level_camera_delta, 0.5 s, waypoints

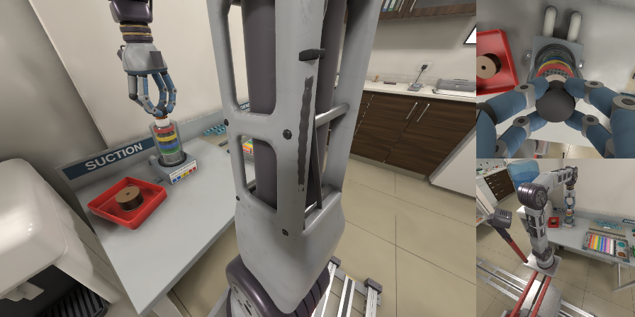R -220 137 442, 0 100 1, 45 -1 89, 14, tips 20 -13 145, 18 16 145, -18 16 145, -18 -16 146. Base. Camera 358, 0 57 82, 100 0 0

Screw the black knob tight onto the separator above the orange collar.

R500499500500601501486t498535477i500450460m500451461r500550460
